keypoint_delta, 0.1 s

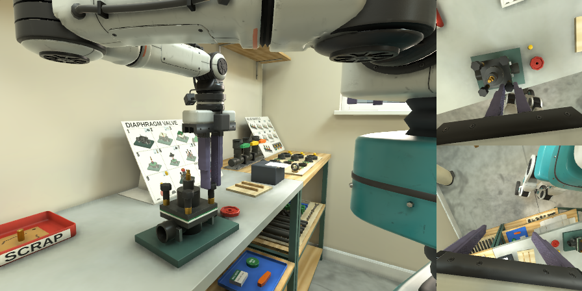R 436 -37 716, 0 100 0, -86 0 -51, 128. L -17 160 543, 0 100 0, 67 0 74, 24. Base. Camera 1113, 0 13 99, 100 0 0

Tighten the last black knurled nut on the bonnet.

R500500500 L500500500511500510489500490 B500500500
